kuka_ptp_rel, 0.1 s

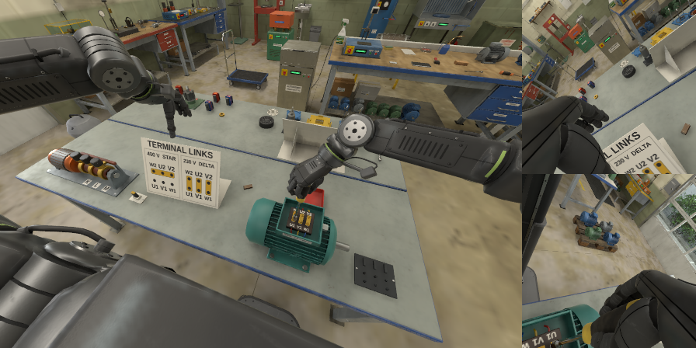R joints 96 28 -101 99 126 -63 -67, 421 3 399, 4 -2 -100, -60 80 -4, 21, tips 12 22 104, 17 52 105, 3 59 105, -11 51 102, -23 53 91. L joints 8 109 4 125 84 -64 53, 444 371 527, 0 0 -100, -98 -21 0, 81, tips 13 10 103, 18 -89 104, 3 -90 105, -11 -90 102, -24 -88 86. Torso joints 936. Base. Camera 127 28 802, 61 21 -77, 33 -94 0

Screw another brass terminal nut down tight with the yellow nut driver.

R: PTP_REL {A1 4.06, A2 0.78, A3 -4.38, A4 4.32, A5 -5.60, A6 7.67, A7 14.79}
R: GRIP(6.3)
L: PTP_REL {A1 -0.17, A2 0.09, A3 0.19, A4 -0.20, A5 0.19, A6 0.03, A7 -0.16}
SET_torso({t1 -1.0})
